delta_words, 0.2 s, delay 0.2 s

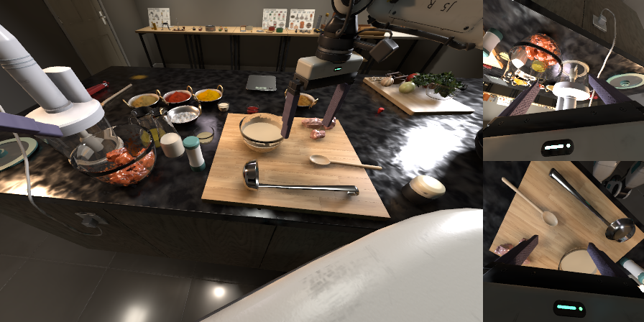R 180 260 370, 0 100 0, -93 0 -37, 128. L -433 209 233, -7 72 69, -89 26 -36, 128. Base. Head -22 47. Camera 401, 0 73 68, 100 0 0

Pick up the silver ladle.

R left 5 up 16 near 22 tipnear 11 cw 18 tipleft 8 close 38 L right 3 down 15 away 5 close 40 B500500500
